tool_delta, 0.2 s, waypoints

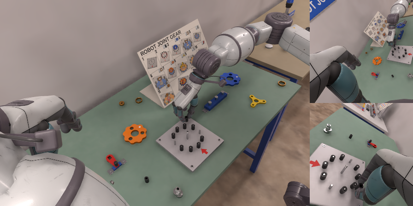R 62 747 663, 1 100 1, -87 1 -50, 3, tips 22 39 153, 24 71 155, 8 54 82. L -195 341 229, 0 100 0, 8 0 -100, 119, tips 21 14 152, 30 -130 154, 6 -130 154. Base. Camera 820, -7 70 71, 100 9 0

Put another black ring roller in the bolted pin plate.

R553588494499500495497t501510497i501491497m500501497 L500500500500501499500t500500500 B500500500
